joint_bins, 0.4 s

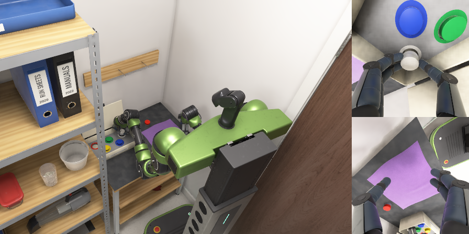R joints -14 2 126 -22 -94 -152, 482 -160 856, 0 0 -100, -93 37 0, 84, tips 0 -51 146, 12 50 147, -12 50 147. L joints -7 21 89 -29 -79 -119, 662 190 791, 16 -12 -98, 61 79 0, 29, tips 0 24 145, 12 -23 146, -12 -23 146. Torso joints 528. Camera -503 669 2295, 55 -42 -72, -48 -86 14

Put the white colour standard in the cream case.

128 128 128 128 128 128 171 128 128 128 128 128 128 128 128 128 128 127 123 127 133 131 67 128 140 131 128 118 130 128 118 130 128
